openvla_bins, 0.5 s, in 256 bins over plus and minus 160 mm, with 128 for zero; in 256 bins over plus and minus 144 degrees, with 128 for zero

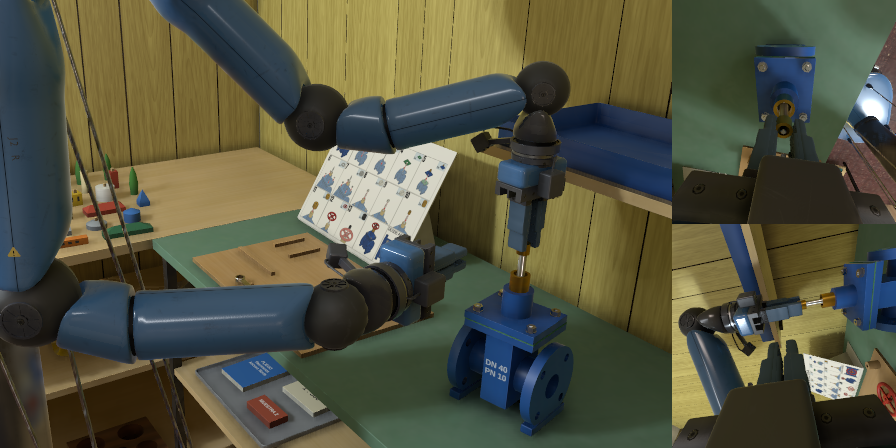R 152 44 1007, 69 -25 68, -2 93 36, 7. L 278 23 1140, -2 93 37, -81 20 -55, 18. Base. Camera 1497, 2 -93 -37

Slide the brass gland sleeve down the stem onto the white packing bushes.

128 128 128 128 128 128 23 128 148 136 128 128 128 37 128 128 128
